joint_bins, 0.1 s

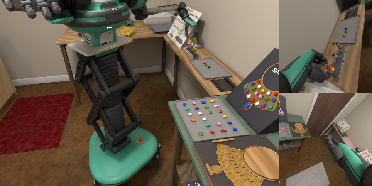R joints 66 111 -33 127 103 -76 25, 341 -378 1263, 0 0 -100, 100 0 0, 30, tips 55 104 74, 27 143 97, 5 153 102, -18 145 97, -40 123 85. L joints -48 34 76 74 88 -73 -63, 58 725 918, 0 0 -100, -99 -17 0, 25, tips 15 -27 124, 21 -67 125, 4 -67 125, -12 -67 122, -28 -70 109. Torso joints 352. Base. Camera 799 -507 1334, -62 57 -55, 70 72 -4

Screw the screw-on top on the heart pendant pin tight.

128 128 128 128 128 128 128 78 128 128 128 128 128 128 128 128 128 128 128 128 128 128 128 126 120 126 144 112 141 164 65 128 128 128 128 128 128 128 128 128 128 128 128 128 128 128 128 128 128 128
